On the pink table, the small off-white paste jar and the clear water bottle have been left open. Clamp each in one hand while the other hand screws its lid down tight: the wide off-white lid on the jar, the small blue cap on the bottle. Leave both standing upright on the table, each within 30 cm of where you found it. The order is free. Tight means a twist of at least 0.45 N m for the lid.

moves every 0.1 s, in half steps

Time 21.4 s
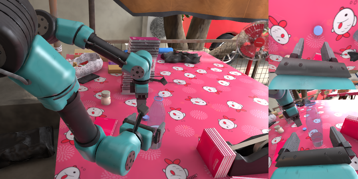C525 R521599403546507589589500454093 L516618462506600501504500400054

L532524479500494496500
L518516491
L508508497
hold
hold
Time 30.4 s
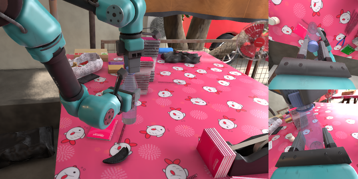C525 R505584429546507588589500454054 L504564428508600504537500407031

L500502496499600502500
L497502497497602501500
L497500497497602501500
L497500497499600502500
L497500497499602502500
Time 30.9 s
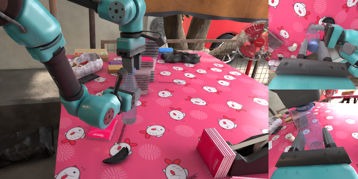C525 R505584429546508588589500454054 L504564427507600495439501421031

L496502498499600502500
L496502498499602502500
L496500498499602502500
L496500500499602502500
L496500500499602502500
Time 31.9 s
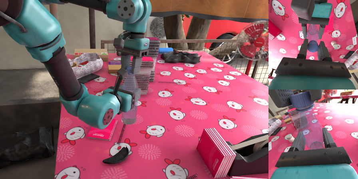C525 R505584429548507588588500452054 L503564426495600492419500559032

hold
L500500500502508501500
hold
hold
L500502500500506500519
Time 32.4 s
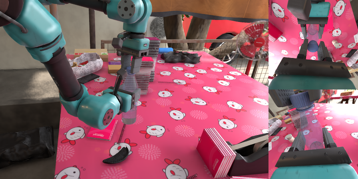C525 R505584429548507588588500452054 L503564426494600493421500562031

hold
hold
R501500498
R506506496 L497486501500500500509
R522520490 L488454503
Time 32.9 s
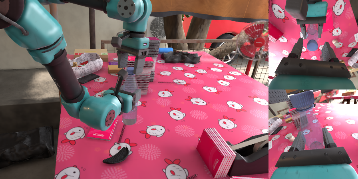C525 R506585429546507589589499454054 L502562426494600493422500563060

R539532483499502502500 L468434503500500500510
R556532475 L437442504
R567526469 L413460506
R573528466 L413472506
R571530465 L429482507
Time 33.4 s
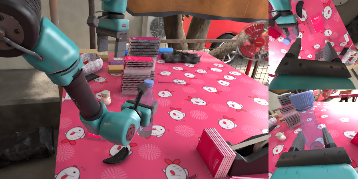C525 R522593421546507588589500454054 L484550428495600493422500563069

R556536473 L456490504
R534536485
R518532491 L498502499
R509526495500500500520
R505514498 L500500500
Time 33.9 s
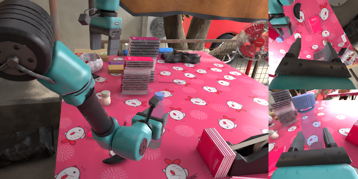C525 R530601418546507588589500454061 L480549428494600493423500563069

hold
hold
R496500498500500500505
R486494478
R475488453500500500505
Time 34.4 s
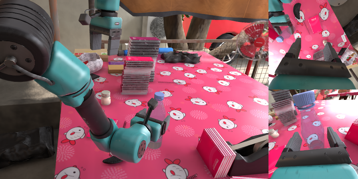C525 R528601414546507588589500454083 L480549428494600493423500563069

R465478429
R457470416
R458468423
R469472444
R483482466
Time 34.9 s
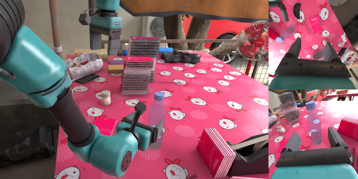C525 R518593396546507588589500453084 L480549428494600493423500563069

hold
hold
hold
hold
hold
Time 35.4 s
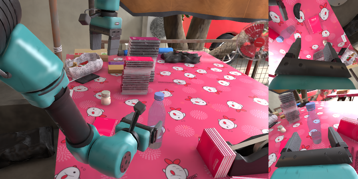C525 R518593396546507588589500454084 L480549428494600493423500563069

hold
hold
hold
hold
hold
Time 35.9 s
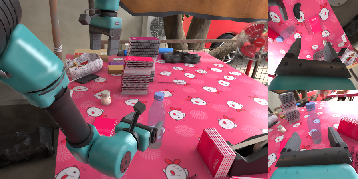C525 R518593396546507588589500454084 L480549428494600493423500563069

done
